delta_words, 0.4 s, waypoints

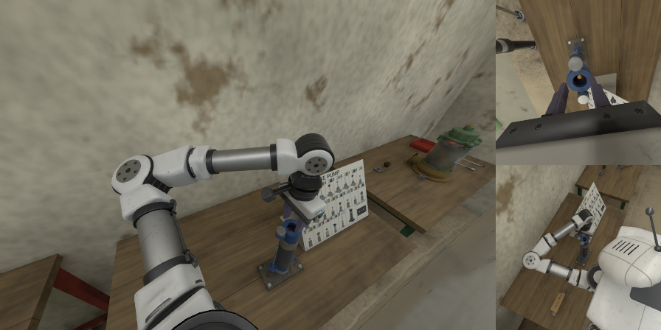R 124 403 265, 0 100 0, -48 0 88, 40. Base. Camera 736, 0 61 79, 100 0 0

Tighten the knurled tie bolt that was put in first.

R left 30 near 16 ccw 33 B500500500
